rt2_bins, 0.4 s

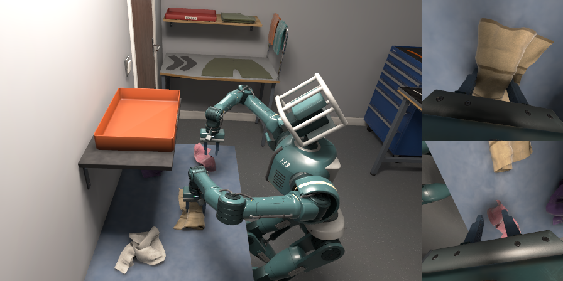R 391 -217 152, 0 1 -100, 100 -1 0, 41. L 456 38 18, 1 1 -100, 100 0 1, 58. Base. Camera 463 979 1028, -5 -83 -56, -100 2 6

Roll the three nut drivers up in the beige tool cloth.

0 128 128 128 128 128 128 161 129 128 138 128 128 128 132 128 128 128
